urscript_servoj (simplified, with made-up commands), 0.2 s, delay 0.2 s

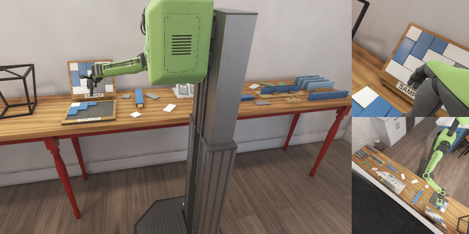R joints -5 50 83 -62 93, 440 -609 107, 25 -18 -95, 20 -95 23, 63, tips 15 8 124, 24 86 126, 6 86 125, -10 40 66. Torso joints 802. Base. Camera 185 660 628, -19 -84 -51, -98 21 2
servoj([-0.0791, 0.8786, 1.4566, -1.0800, 1.6293])
rq_move(87)
set_thumb([0.015, 0.008, 0.124])
set_index([0.024, 0.086, 0.126])
set_middle([0.006, 0.086, 0.125])
set_ring([-0.010, 0.040, 0.066])
set_torso([0.802])
set_base([0.000, 0.000, 0.0000])

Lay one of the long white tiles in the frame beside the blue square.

servoj([-0.2177, 1.0043, 1.5789, -0.9961, 1.7168])
rq_move(85)
set_thumb([0.015, 0.007, 0.124])
set_index([0.024, 0.087, 0.126])
set_ring([-0.010, 0.041, 0.065])
set_base([0.000, 0.000, 0.0002])
